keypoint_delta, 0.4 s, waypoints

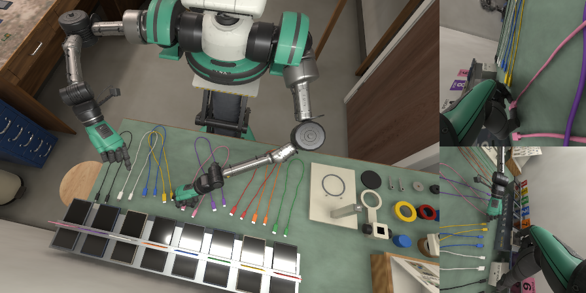R -340 672 271, -23 93 -30, 80 0 -60, 72, tips 15 -12 123, 15 105 124, 6 44 74, -10 40 66, -22 38 60. L -148 908 156, -16 82 -55, 97 4 -23, 4, tips 17 -33 106, 18 -60 108, 6 -44 65, -10 -41 58, -21 -40 52. Base. Camera 909, 0 91 42, 100 0 0

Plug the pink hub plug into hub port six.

R500500499503501498496501503t500500500i500500501m500500500r500500501l500500500 L501501499497500502506501500t502491495i502512494m500499498r499499499l500498498
